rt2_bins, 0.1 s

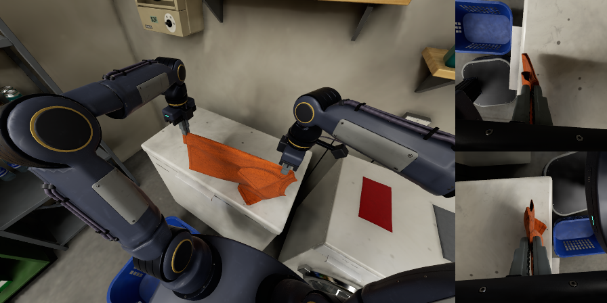R 374 -46 280, 0 1 -100, -98 20 1, 5. L 424 341 280, 0 0 -100, 98 -20 0, 3. Base. Head 20 49. Camera 46 28 686, 62 23 -75, 34 -94 0

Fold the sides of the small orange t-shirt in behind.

0 133 127 122 128 128 128 240 134 127 122 128 128 128 254 128 128 128 128 128
